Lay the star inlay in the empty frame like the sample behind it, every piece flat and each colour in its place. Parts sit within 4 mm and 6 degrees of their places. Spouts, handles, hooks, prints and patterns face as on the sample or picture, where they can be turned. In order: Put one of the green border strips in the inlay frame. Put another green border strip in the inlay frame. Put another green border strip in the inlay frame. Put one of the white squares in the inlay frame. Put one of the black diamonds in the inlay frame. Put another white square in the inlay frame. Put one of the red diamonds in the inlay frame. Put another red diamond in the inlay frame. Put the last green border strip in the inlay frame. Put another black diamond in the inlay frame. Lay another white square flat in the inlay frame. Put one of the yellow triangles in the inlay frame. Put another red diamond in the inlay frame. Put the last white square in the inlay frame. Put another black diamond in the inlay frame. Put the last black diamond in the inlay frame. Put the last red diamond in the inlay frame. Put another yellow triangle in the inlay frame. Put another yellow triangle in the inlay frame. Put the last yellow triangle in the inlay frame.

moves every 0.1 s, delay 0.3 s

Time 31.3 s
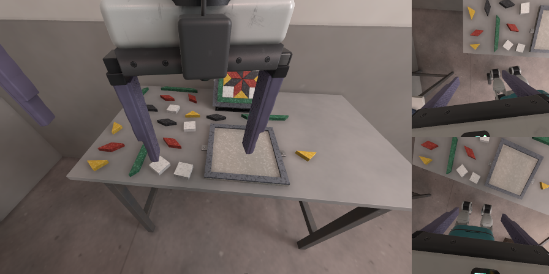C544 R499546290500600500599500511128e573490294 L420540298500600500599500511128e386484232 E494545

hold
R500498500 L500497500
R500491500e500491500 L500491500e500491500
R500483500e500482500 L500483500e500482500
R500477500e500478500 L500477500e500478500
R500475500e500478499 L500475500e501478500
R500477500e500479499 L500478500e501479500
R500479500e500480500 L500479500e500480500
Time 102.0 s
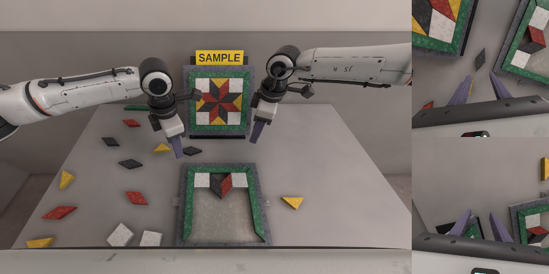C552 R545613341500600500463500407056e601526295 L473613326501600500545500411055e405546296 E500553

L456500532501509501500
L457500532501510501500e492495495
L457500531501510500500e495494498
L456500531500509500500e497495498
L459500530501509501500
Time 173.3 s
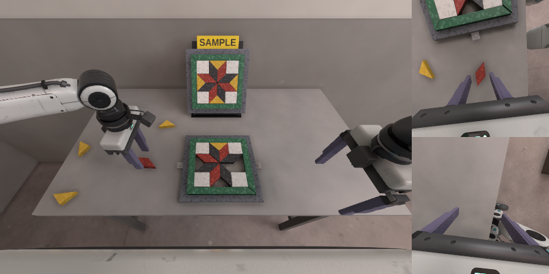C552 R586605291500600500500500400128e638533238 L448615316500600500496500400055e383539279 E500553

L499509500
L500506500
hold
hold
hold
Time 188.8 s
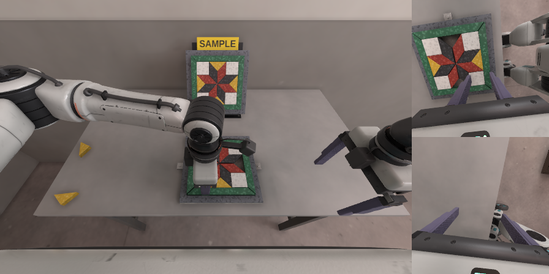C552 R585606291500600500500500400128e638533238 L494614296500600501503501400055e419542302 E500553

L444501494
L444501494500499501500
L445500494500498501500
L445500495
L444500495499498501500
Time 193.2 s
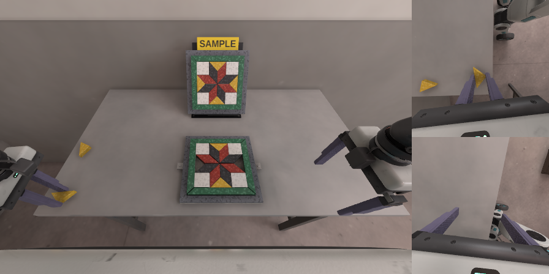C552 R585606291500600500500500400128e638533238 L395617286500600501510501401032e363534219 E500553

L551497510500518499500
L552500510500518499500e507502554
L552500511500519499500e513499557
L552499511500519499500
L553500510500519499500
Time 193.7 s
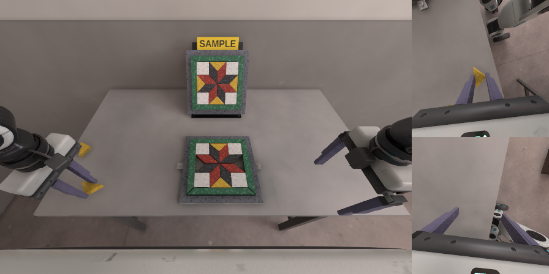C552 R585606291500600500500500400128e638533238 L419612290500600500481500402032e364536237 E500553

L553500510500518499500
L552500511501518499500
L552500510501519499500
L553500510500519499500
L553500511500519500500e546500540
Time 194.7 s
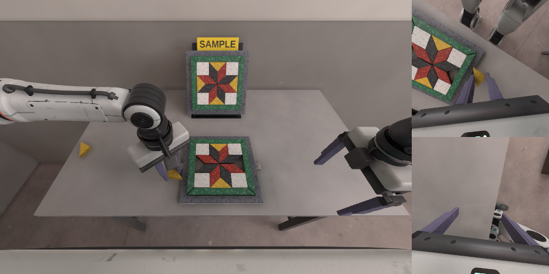C552 R585607291500600500500500400128e638533238 L477613302499600499420499440032e401538294 E500553

L552500510501519499500
L552499511501519499500
L550499511500518499500
L547500510500517499500
L540501508501514499500
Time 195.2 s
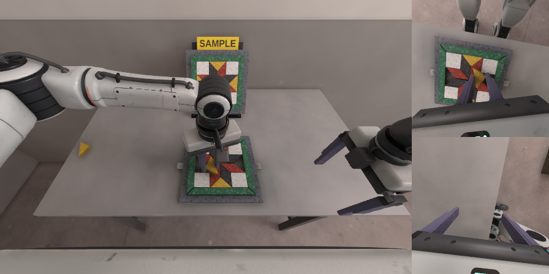C552 R585606291500600500500500400128e638533238 L506612308500600500404499472032e429538304 E500553

L529503506501510499500
L517504505501506499500
L507503503
hold
hold
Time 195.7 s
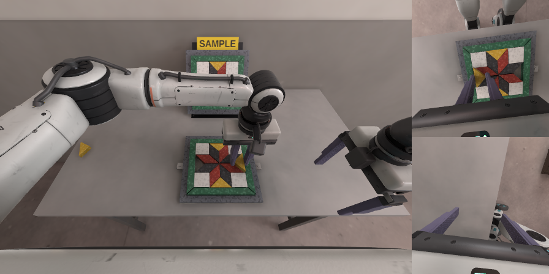C552 R585606291500600500500500400128e638533238 L528613312500600499400500498032e452540304 E500553

L499500500
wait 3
L499502503
L498503505
L499504504
L500505501
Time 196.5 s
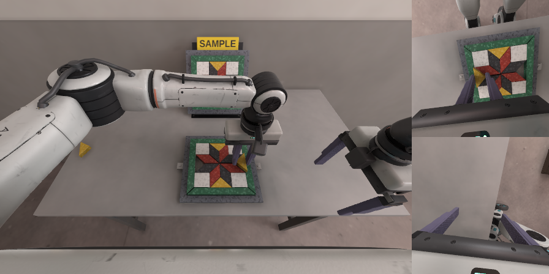C552 R585606291500600500500500400128e638533238 L529614313500600500400500499032e454540304 E500553

L500506500
L500506500
L500506500
L501505500
L501503500
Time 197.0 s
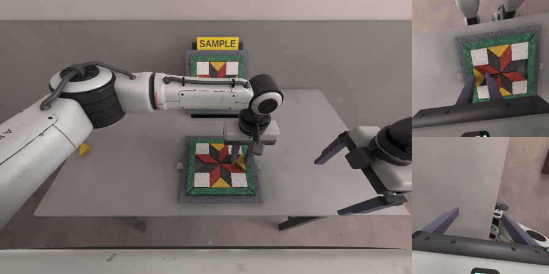C552 R585606291500600500500500400128e638533238 L528616314500600500400500499032e454542304 E500553

L500501500
hold
hold
L500500500500500500510
L500500500500500500509
hold
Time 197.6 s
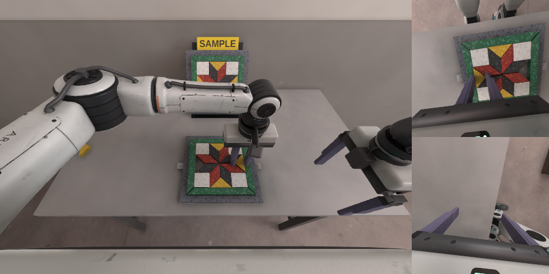C552 R585606291500600500500500400128e638533238 L528618314500600500400500499032e454543304 E500553

hold
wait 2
L500496500e501493501
L500490500e501490501
L494488501500500500515e493494501
Re500499500 L484492502500499500500e484496503
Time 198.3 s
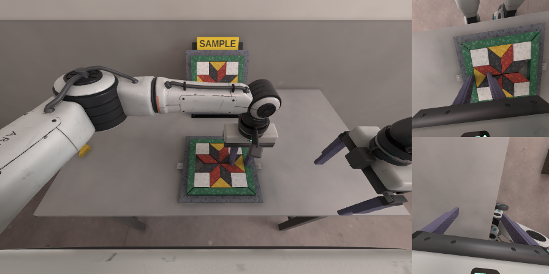C552 R585606291500600500500500400128e638533238 L528618314500600500400500499041e454543304 E500553

L471498504500498500500
L460499506500497500500
L452499506500497500500
L447500506499496500500
L446501507499496501500e451495494
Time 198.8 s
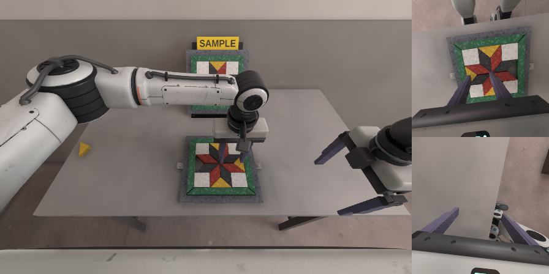C552 R585606291500600500500500400128e638533238 L519614316500600500400500497056e447540305 E500553

L446500507500496501500
L446500507500496501500
L446500507499496500500
L446500507499496500500
L446500507500496501500
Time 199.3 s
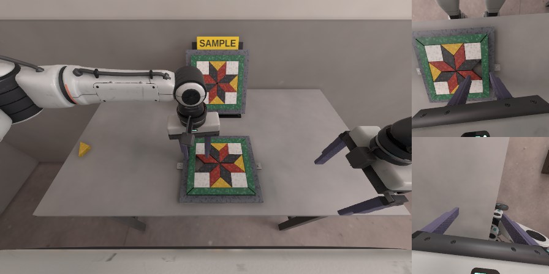C552 R585606291500600500500500400128e638533238 L490614319501600501401501489056e419538302 E500553

L446500507500496501500e462496476
L445501507500496501500e464494474
L445500507500496501500
L446500507499496501500
L446500507500496500500
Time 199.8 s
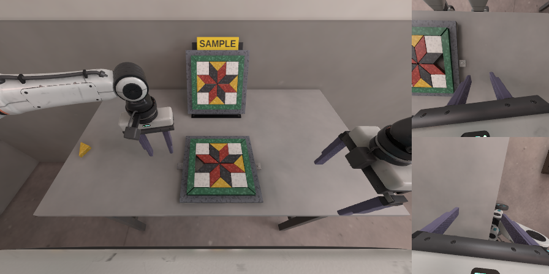C552 R585606291500600500500500400128e638533238 L459614323501600500402501482056e395538290 E500553

L446500507500496500500
L446500507500496501500
L446500507500496501500e484496477
L446500507500496501500
L446500508500496500500
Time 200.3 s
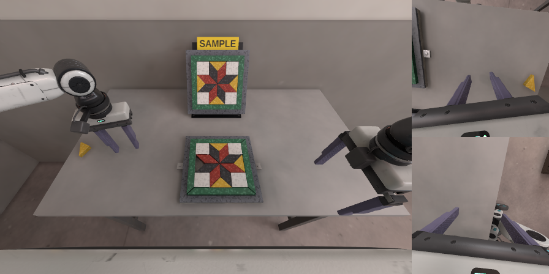C552 R586606291500600500500500400128e638533238 L429614327501600500403501474056e378537274 E500553

L448501507500496500500
L451500506500496501500
L459501505500497501500
L470503504
L482504503500499501500
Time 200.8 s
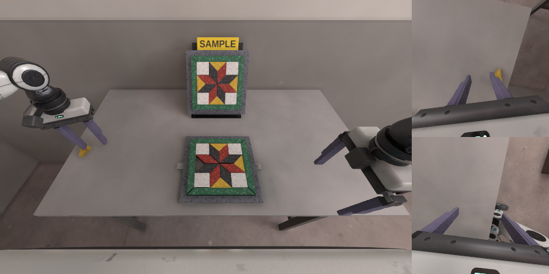C552 R586606291500600500500500400128e638533238 L400615330501600500406501467056e371536262 E500553

L493503501
L499501501
hold
hold
L500500500
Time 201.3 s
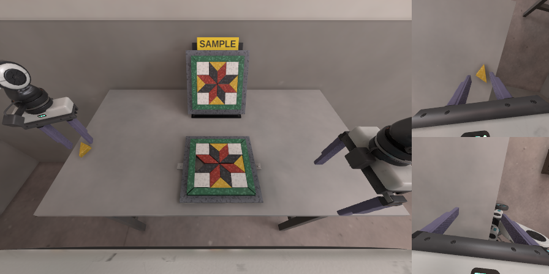C552 R585606291500600500500500400128e638533238 L388616332500600500407500464056e370537260 E500553

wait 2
L500505500
L500510499
L500513499
L500512500
L500509500
L500505500
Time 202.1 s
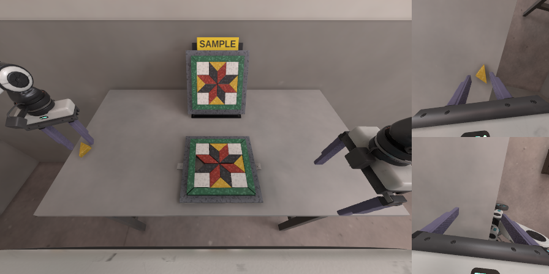C552 R585606291500600500500500400128e638533238 L388618332500600500407500464056e370538260 E500553

L499503500
hold
hold
hold
L500500500500500500460
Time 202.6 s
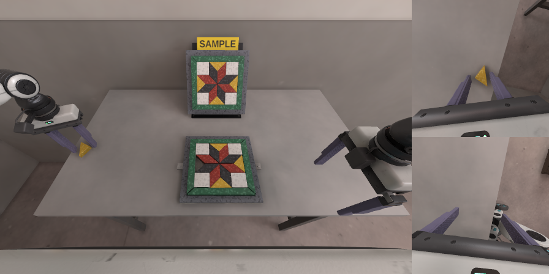C552 R585606291500600500500500400128e638533238 L388622332500600500407500464056e370539261 E500553

L500500500500500500460
L500500500500500500460
hold
hold
L500500500500500500464
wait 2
L500496500e499496498
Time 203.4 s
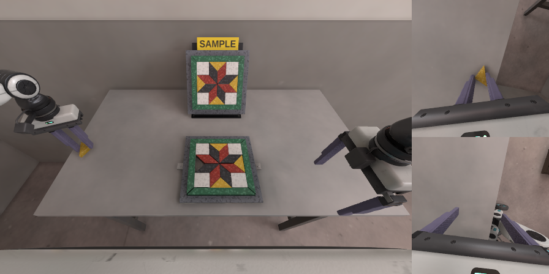C552 R585606291500600500500500400128e638533238 L388622332500600500407500464032e370539261 E500553

L500489500e499492499
L506484499e499494498
L515482497500501500500
L526484495500503500500
L537487493500504500500
L545491493500504500500
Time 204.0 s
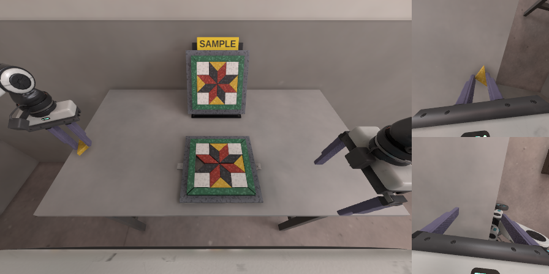C552 R585606291500600500500500400128e638533238 L390617331500600500406500465032e370537260 E500553

L549496492500504499500
L550499491499505499500e508498516
L550500490499505500500e511496520
L551500491500505500500
L551500491500505499500
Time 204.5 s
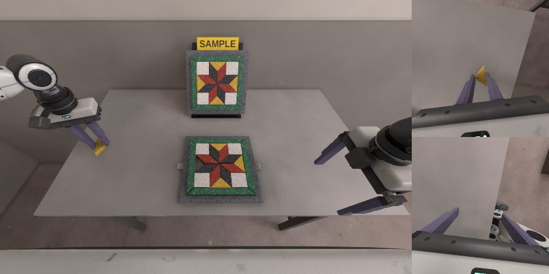C552 R585606291500600500500500400128e638533238 L412612327500600500404500472031e372536263 E500553

L550500491500505499500
L550500491500505499500
L550500491500505499500
L550500491500505500500e528499528
L550500491500505500500
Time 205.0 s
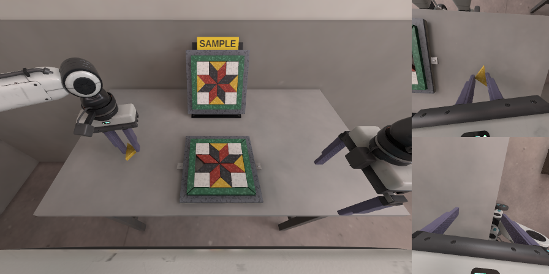C552 R585606291500600500500500400128e638533238 L440612322500600500402500481031e380536276 E500553

L551500491500505499500
L551500491500504499500
L550500491500504500500
L548500491500505500500
L545500492500505499500e538500516
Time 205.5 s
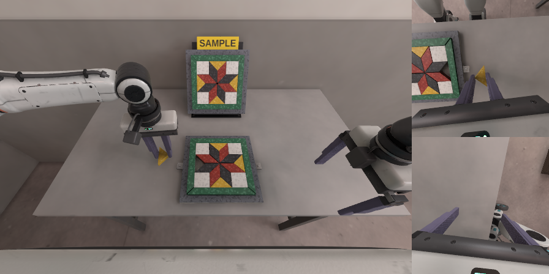C552 R585606291500600500500500400128e638533238 L469612318500600500400500491031e396536291 E500553

L538501493500504499500e533498512
L528503495
L517503497500501499500
L507502499
hold
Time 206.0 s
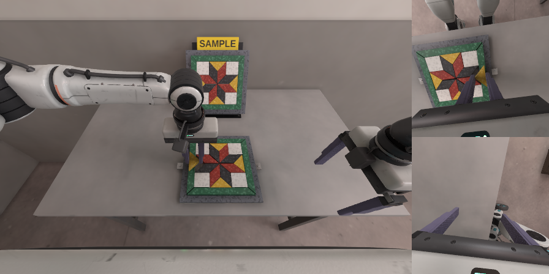C552 R585606291500600500500500400128e638533238 L492613313500600500400500499031e417537302 E500553

hold
hold
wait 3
L500502503
L500504505
L500505504
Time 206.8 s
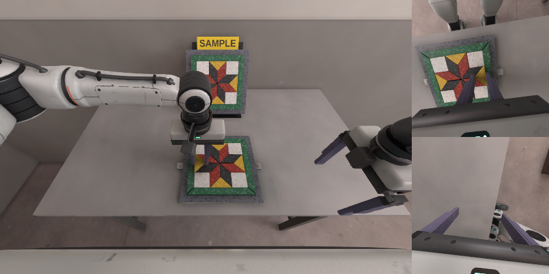C552 R585606291500600500500500400128e638533238 L495613313500600500400500499031e421538303 E500553

L500505502
L500506500
L500506500
L500506500
L499505500
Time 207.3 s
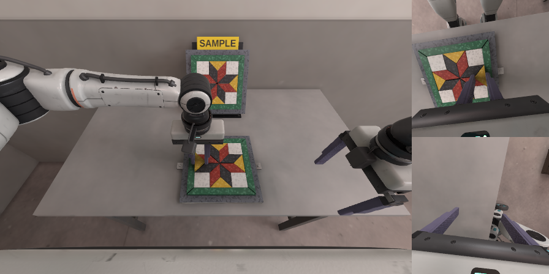C552 R585606291500600500500500400128e638533238 L495616314500600500400500499031e421539303 E500553

hold
hold
hold
L500500500500500500510
L500500500500500500509
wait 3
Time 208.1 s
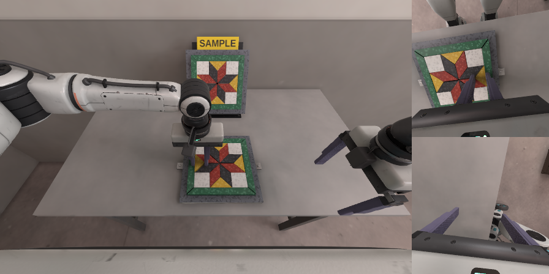C552 R585606291500600500500500400128e638533238 L495618314501600500400501499031e421540303 E500553

hold
L500496500
L500490500
L495487498500500500540
L486490495500500500540
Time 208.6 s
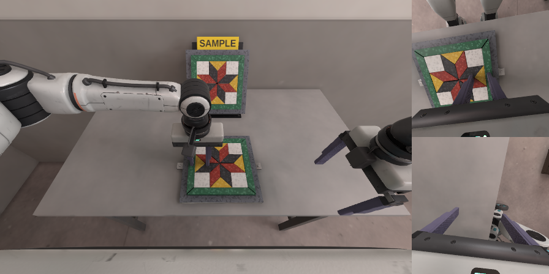C552 R585606291500600500500500400128e638533238 L495618314501600500400501499040e421540303 E500553

L474492491500500500540
L462492487500500500540
L455491485500500501540
L452490483499500501540e455490477
L453490483499500500540
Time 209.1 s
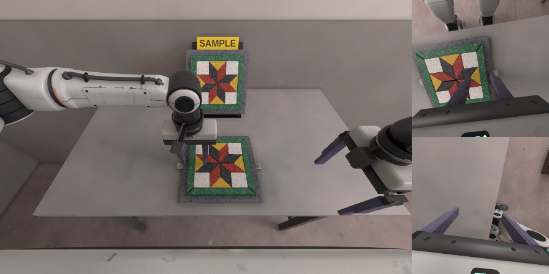C552 R585606291500600500500500400128e638533238 L489613312501600500400501499068e414538301 E500553

L455492484499500500522
L462493486
L472495490
L483497494
L493499498500500501500
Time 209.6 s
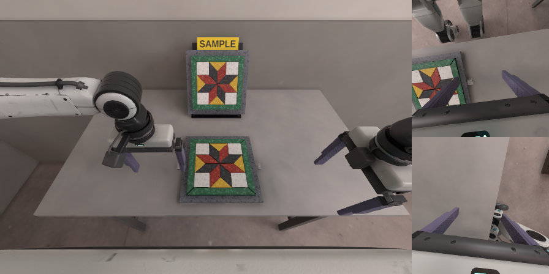C552 R585606291500600500500500400128e638533238 L464608303501600500400501499128e390534286 E500553

hold
hold
hold
hold
hold
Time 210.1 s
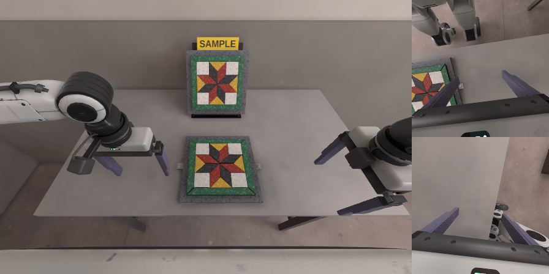C552 R585606291500600500500500400128e638533238 L455607300500600500400500499128e383534280 E500553

hold
hold
hold
hold
hold
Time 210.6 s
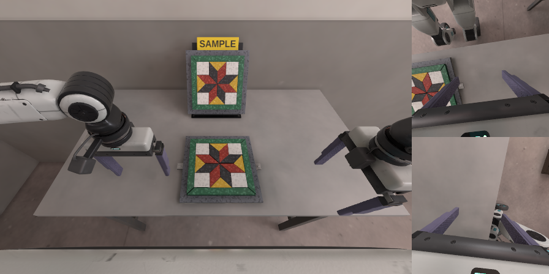C552 R585606291500600500500500400128e638533238 L455607300500600500400500499128e383534280 E500553

hold
hold
hold
hold
hold
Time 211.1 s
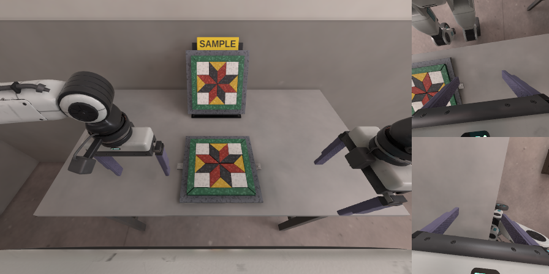C552 R585606291500600500500500400128e638533238 L455607300500600500400500499128e383534280 E500553

done
